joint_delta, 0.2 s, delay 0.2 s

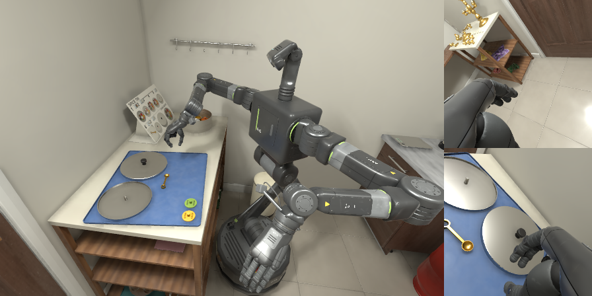R joints 101 64 -105 127 54 -76 82, 435 -256 153, 0 0 -100, 98 -21 0, 28, tips 15 26 124, 24 68 126, 6 68 125, -10 40 66, -22 39 60. L joints 86 97 -85 124 62 -65 53, 378 453 167, 0 0 -100, -94 -34 0, 96, tips 15 12 123, 21 -106 124, 4 -106 125, -13 -107 122, -28 -104 102. Torso joints 331. Base. Camera 620 681 747, -37 -75 -55, -91 41 5

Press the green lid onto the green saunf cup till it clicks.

R511380494477524575438499t500500500i500500500m500500500r500500500l500500500 L503501504500505496497500 T497 B500500500
